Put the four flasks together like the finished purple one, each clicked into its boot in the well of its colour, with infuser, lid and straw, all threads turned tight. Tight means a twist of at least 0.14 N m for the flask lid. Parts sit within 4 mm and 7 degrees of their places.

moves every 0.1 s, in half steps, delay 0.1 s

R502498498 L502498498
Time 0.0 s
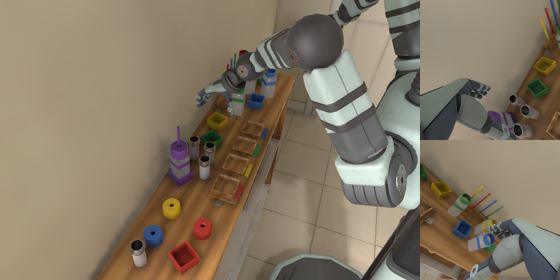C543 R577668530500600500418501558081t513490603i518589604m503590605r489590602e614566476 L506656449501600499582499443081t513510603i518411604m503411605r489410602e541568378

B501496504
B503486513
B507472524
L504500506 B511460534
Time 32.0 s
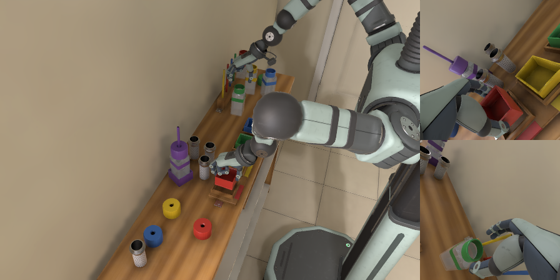C543 R529683527500600500400500504058t512504605i520574606m505575605r492534556e598579523 L514703426500600500592500462053t512494604i520428605m506428605r492464548e530602372

hold
L502498500t502486499m499507499r500499499
L502498500500498502500
R502506500t500502500i500498500m500497500 L502502500
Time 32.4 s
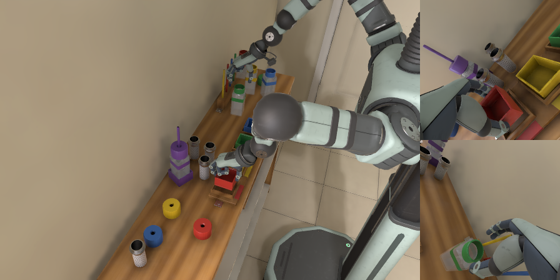C543 R529683527500600500400500504058t512504605i520574606m505575605r492534556e598579523 L514703426500600500593500462053t513494604i520428605m505428605r492463547e530602372

R502518498i500499500m500498500r500500499 L502510498500498498500
R502528498t501507500i500497500m500496500r500500498 L502518498
R500534498t500501500i500499500m500499500r499500500 L500524498500498500500
R500530498t500503500i500499500m500498500r499500500 L500524498
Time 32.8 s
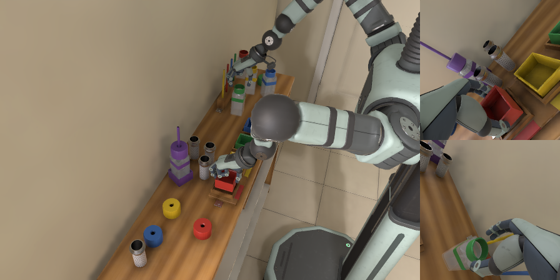C543 R529689527500600500400500504051t513508605i520572606m505572605r492534555e595582524 L514707426501600500593500464053t513494604i520428605m505428605r492463547e529604373

R502524500t500498500m500501500r500500501 L502522498
R504514500 L504514500
Rm500501500 L504506500t500486499
hold
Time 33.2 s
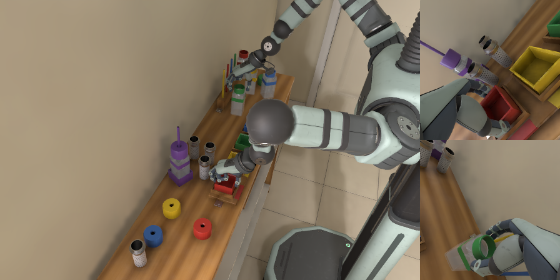C543 R529692527500600500400500504053t513507605i520572606m505572605r492534555e593585525 L514710426500600500593500464053t513494604i520428605m505428605r492463547e528607374

hold
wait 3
R500498498 L500500498
hold
R502498498
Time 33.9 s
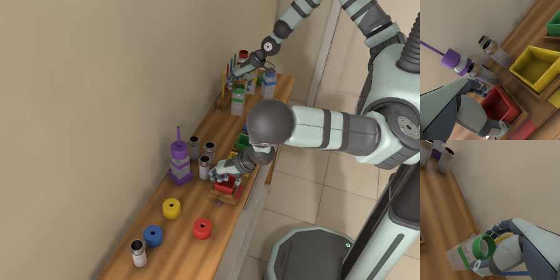C543 R529692527500600500400500504053t513507605i520572606m505572605r492534555e593585525 L514710426500600500593500464053t513494604i520428605m505428605r492463547e528607374

L502498498
hold
Rt500501500i500499500m500498500 Lt500490500i500506500m500505500
Rt500504500i500496500m500495500 Lt500497500i500502500m500502500
Rm500495500 Lt500501500i500499500m500499500
Rt500504500i500496500m500495500 L502496498
